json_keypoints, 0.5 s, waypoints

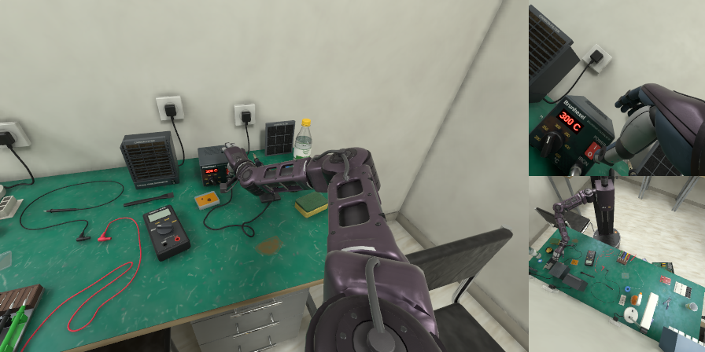R 610 -523 118, 65 -33 -68, 61 -31 73, 69, tips 13 -1 104, 18 80 105, 4 81 106, -10 81 102, -24 81 89. Base. Head -54 36. Camera 124 -57 544, 47 -66 -59, -81 -59 2
{"arm": {"points": [532.3, -483.5, 200.3, 583.4, -509.5, 85.9, 637.3, -537.2, 150.8], "thumb": [12.6, -1.0, 104.3], "index": [17.7, 80.1, 105.5], "middle": [3.6, 80.6, 105.5], "ring": [-10.4, 80.8, 102.1], "little": [-23.8, 81.0, 89.4]}, "base": [0.0, 0.0, 0.000], "head": [-0.937, 0.624]}

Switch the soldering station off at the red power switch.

{"arm": {"points": [533.8, -487.4, 195.9, 584.8, -513.3, 81.4, 638.9, -541.2, 146.4], "thumb": [12.5, -1.1, 104.3], "index": [17.9, 80.2, 105.5], "ring": [-10.5, 80.9, 102.2], "little": [-23.8, 80.9, 89.5]}}
